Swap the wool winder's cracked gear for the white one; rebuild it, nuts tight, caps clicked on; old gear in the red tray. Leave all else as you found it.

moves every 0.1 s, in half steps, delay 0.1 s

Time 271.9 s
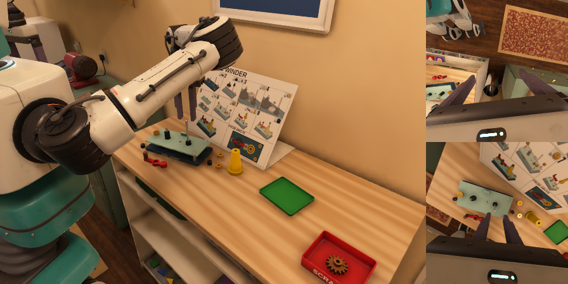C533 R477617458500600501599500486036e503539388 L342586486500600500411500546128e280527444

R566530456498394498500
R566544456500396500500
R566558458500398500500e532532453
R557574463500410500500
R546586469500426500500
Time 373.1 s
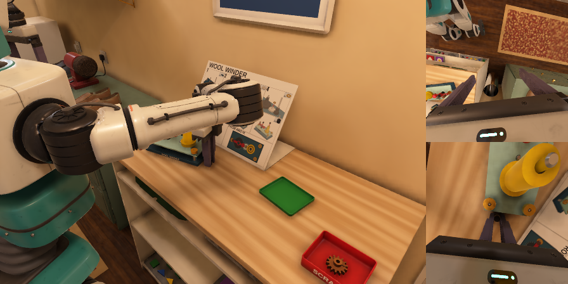C533 R491656449500600500548500588017e511565381 L342586486500600500411500546128e280526443

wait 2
R500488500
R500474500
R498452502
R493432505
R486418512
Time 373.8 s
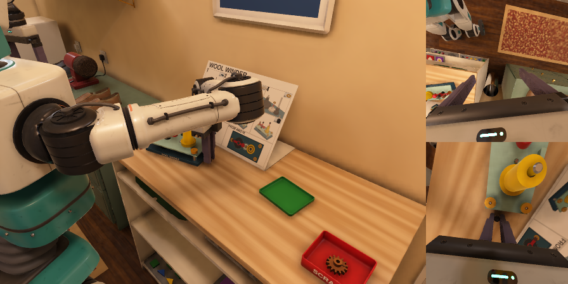C533 R491648450500600500548500588017e512560380 L342586486500600500411500546128e280526443

R479412517e490456514
R470412523
R463416530
R455426537
R451434541
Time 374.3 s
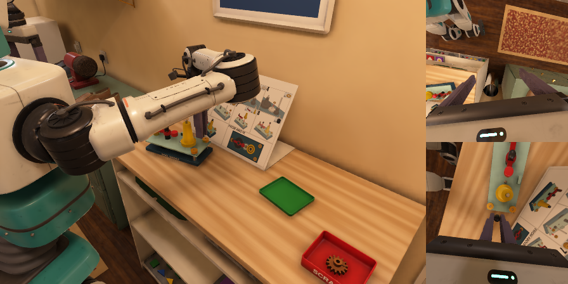C533 R484627455500600500548500588017e509552384 L342586486500600500411500546128e280526443

R451452541
R453472537
R469496525
R486510512
R497510504
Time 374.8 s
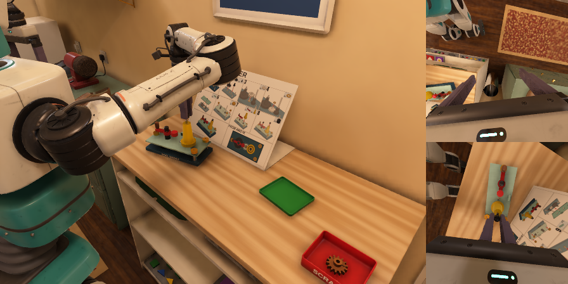C533 R473616465500600500548500588017e500547395 L342586486500600500411500546128e280526443

R500504500
hold
hold
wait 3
R500502500
R500504500
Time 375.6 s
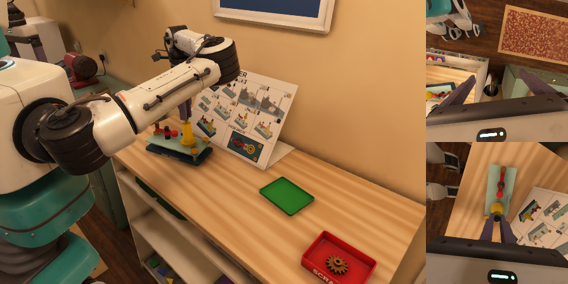C533 R472617465500600500548500588017e500548395 L342586486500600500411500546128e280526443

R500508500
R500510500
R500512500
R500512500
R500512500
